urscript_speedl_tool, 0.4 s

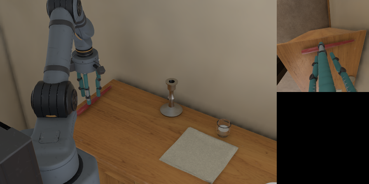R -228 915 1264, -1 100 0, 3 0 100, 56. Base. Camera 964, -2 58 81, 100 4 0

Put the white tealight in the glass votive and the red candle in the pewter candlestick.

speedl(in_tool([-0.004, 0.003, 0.019, 0.00, -0.01, 0.05]), a=5)
rq_move(165)
set_base([0.000, 0.000, 0.000])
